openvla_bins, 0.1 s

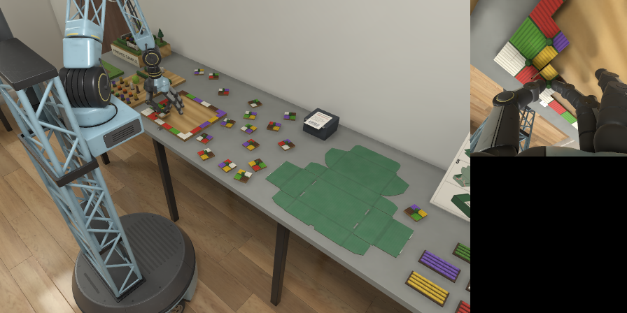R -357 -234 1694, 2 75 66, 100 -4 1, 9, tips 0 -17 175, 30 95 176, 0 15 178, -30 94 177. Base. Camera 999, -2 -75 -66

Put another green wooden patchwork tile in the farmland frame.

128 130 130 128 128 128 0 128 128 128 128 128 128 128 128 128 128 128 128 128 128 128
